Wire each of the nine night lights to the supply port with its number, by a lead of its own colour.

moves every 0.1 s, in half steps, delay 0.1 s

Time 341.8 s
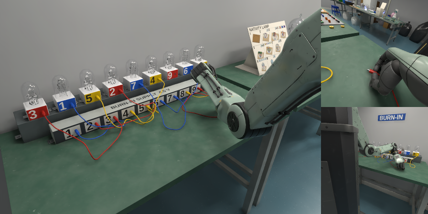C531 R583641470517593531588500452000t522543627i525566630m508552579r487550571e565590380

R500468500
R493454503500496500500t503514493i502487492m500501498r500501498
R485446509499488502500t503510496i502491495m500501497r500501498
R464444522497474501500t503507497i499493496m500501498r500501498
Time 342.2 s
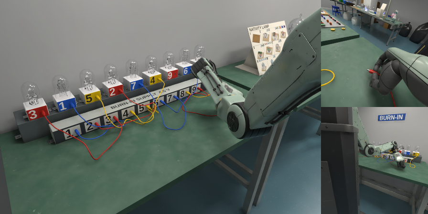C531 R582635470517593531588500453000t522543628i527566630m508553576r487551568e565590380

R444446535497460501500
R432448542497452501500m500500501
R429450544498450499500t502509496r500500501
R426456545500448500500
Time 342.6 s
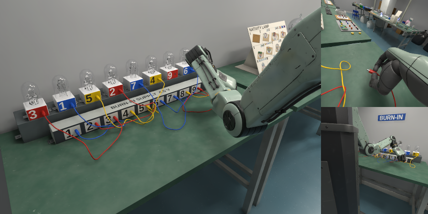C531 R571623477507594532598500479000t523542628i525566630m508554575r487552566e561589381

R425462547499446502500t502511495i501490495
R424472548497446501500t503513493i502489493
R422478550497446501500t504515492i503487492
R425486549497448501500t504516491i503485490
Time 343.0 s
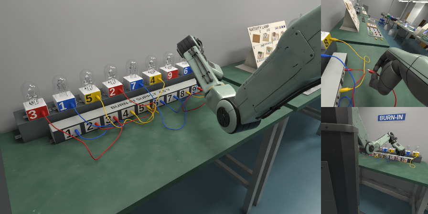C531 R551614489493595530597500525000t523543628i525566630m508554575r487552567e556586384

R429492552500452500500t503518490i503484489
R436498551500462500500t503518490
R445506548499476502500
R456510546501488503500
